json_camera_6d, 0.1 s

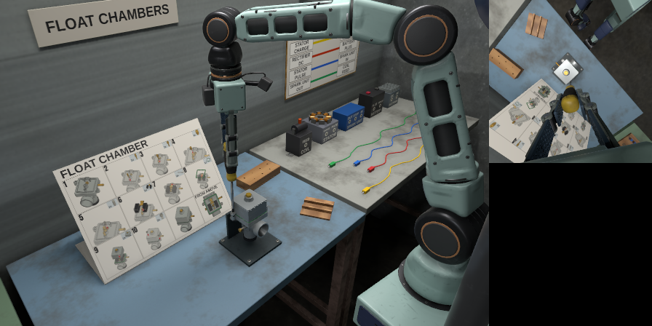R -34 -22 858, 2 85 52, 24 50 -83, 31. Base. Camera 719, -3 -86 -52
{"arm": {"position": [-0.034, -0.022, 0.858], "rotation": [0.971, -0.140, 0.193, 0.238, 0.500, -0.833], "gripper": 0.031}, "base": [0.000, 0.000, 0.000]}

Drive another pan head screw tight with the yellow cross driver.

{"arm": {"position": [-0.033, -0.027, 0.855], "rotation": [0.936, -0.203, 0.287, 0.350, 0.473, -0.809], "gripper": 0.021}, "base": [0.000, 0.000, 0.000]}
